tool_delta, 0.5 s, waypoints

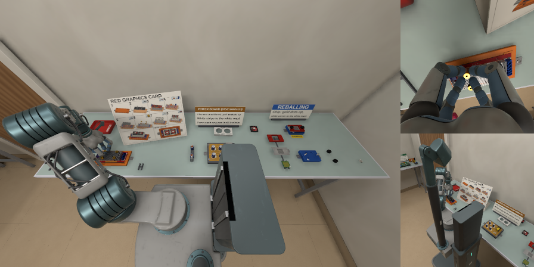R -569 685 408, 0 100 0, 50 0 -87, 18, tips 0 -19 157, 19 0 157, 0 19 157, -19 0 157. Base. Head -90 52. Camera 746, 0 79 62, 100 0 0

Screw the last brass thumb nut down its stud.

R500500500500500506495t500503499i496500499m500497499r504500499 B500500500
